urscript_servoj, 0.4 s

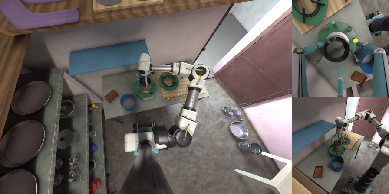R joints 110 28 -103 107 104 -81 -52, 548 -41 228, -1 0 -100, -61 79 0, 123, tips 0 -70 200, 58 33 200, -58 34 200. Torso joints 377. Base. Camera 54 -11 1076, 36 -3 -93, -9 -100 0
servoj([1.9119, 0.4932, -1.8063, 1.8749, 1.8162, -1.4159, -0.9040])
rq_move(76)
set_thumb([0.000, -0.070, 0.200])
set_index([0.058, 0.033, 0.200])
set_middle([-0.058, 0.034, 0.200])
set_torso([0.377])
set_base([0.000, 0.000, 0.0000])

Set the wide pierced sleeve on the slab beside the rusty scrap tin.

servoj([1.8901, 0.4913, -1.8363, 1.8407, 1.7849, -1.3909, -0.9373])
rq_move(60)
set_thumb([0.000, -0.073, 0.200])
set_index([0.062, 0.035, 0.200])
set_middle([-0.063, 0.036, 0.200])
